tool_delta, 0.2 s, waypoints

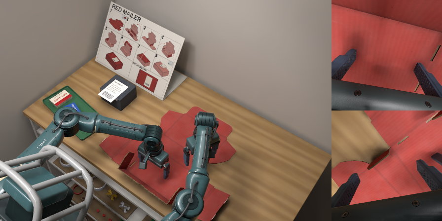R 147 1261 841, 0 100 -1, -89 0 -45, 108. L -28 1346 844, 0 100 0, -79 0 62, 110. Base. Camera 2141, 1 76 64, 100 -1 0

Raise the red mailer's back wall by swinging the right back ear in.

R512495502500500465500 L499500511500500500501 B500500499
